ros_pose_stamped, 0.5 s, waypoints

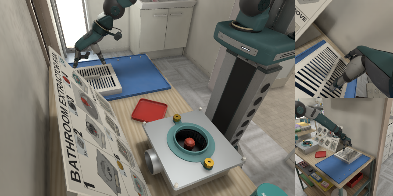R 722 -154 105, -1 -10 -100, 99 -11 0, 70, tips 16 -12 123, 16 103 125, 6 44 76. Base. Camera 837 544 496, -38 -67 -64, -89 45 5
pose: {position: {x: 0.7222, y: -0.1537, z: 0.1052}, orientation: {x: 0.744, y: 0.666, z: -0.036, w: 0.034}}
gripper: {position: 0.0699}
thumb: {thumb_x: 0.0155, thumb_y: -0.0117, thumb_z: 0.1232}
index: {index_x: 0.0157, index_y: 0.1027, index_z: 0.1248}
middle: {middle_x: 0.0061, middle_y: 0.0437, middle_z: 0.0763}
base: {forward: 0.0000, left: 0.0000, turn_left: 0.000}

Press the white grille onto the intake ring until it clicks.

pose: {position: {x: 0.7215, y: -0.1529, z: 0.0809}, orientation: {x: 0.744, y: 0.666, z: -0.036, w: 0.034}}
gripper: {position: 0.0563}
thumb: {thumb_x: 0.0146, thumb_y: -0.0027, thumb_z: 0.1242}
index: {index_x: 0.0146, index_y: 0.0970, index_z: 0.1257}
middle: {middle_x: 0.0066, middle_y: 0.0434, middle_z: 0.0745}
